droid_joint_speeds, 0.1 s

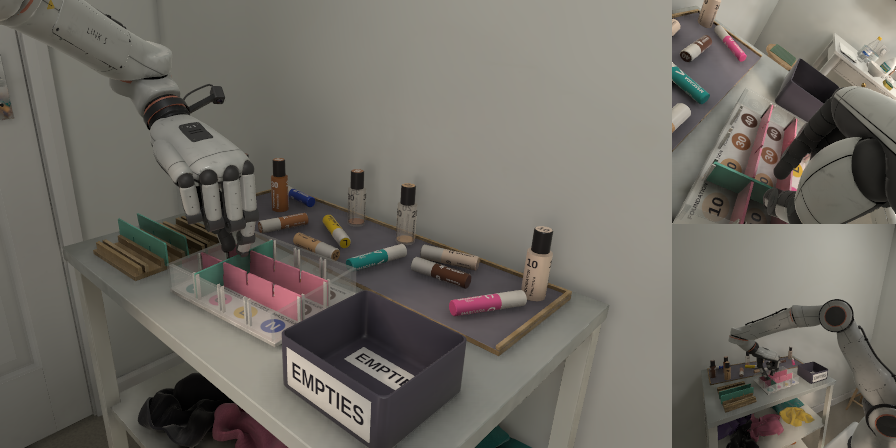R joints -31 26 87 -75 116 95, 577 130 870, 2 -15 -99, -10 -98 15, 3, tips 21 50 176, 23 85 178, 10 62 96, -14 58 86, -31 57 77. Torso joints 348. Base. Camera 115 -455 1200, 71 60 -38, 65 -76 1

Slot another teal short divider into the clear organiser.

[-0.17, -0.20, 0.18, 0.02, -0.30, -0.16, 0.98, 0.000, 0.000, 0.000, 0.004, -0.011, 0.009, -0.005, -0.003, 0.037, 0.003, -0.004, 0.012, 0.003, -0.005, 0.032, 0.000, 0.000, 0.000, 0.00]
